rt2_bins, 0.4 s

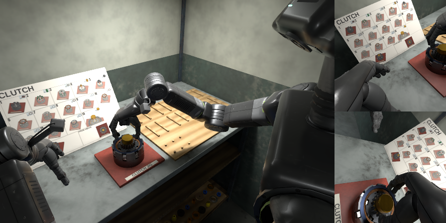R 554 -88 869, 0 2 -100, 90 44 1, 57, tips 15 11 124, 24 82 126, 7 82 125, -10 41 65, -22 40 58. L 593 148 901, -17 -30 -94, -87 49 0, 96, tips 15 12 123, 21 -106 124, 4 -106 125, -13 -107 122, -28 -104 102. Base. Camera 132 371 1349, 41 -74 -52, -87 -50 2

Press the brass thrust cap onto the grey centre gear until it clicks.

0 93 121 171 132 118 105 59 128 120 128 128 137 128 128 137 128 128 128 129 128 127 129 128 128 128 128 128 128 0 128 128 128 128 128 128 128 128 128 128 128 128 128 128 128 128 128 128
